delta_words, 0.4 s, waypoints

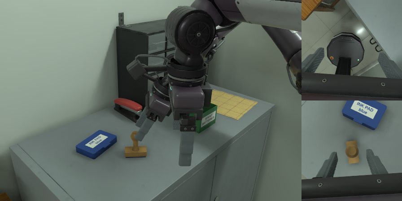R -22 395 649, -47 88 -1, -2 0 100, 58. L 63 291 442, 0 100 0, -2 0 100, 110. Camera 482, 1 43 90, 100 -2 0

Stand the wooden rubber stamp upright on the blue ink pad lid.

R left 15 down 31 tipaway 0 close 12 L right 0 tipaway 0
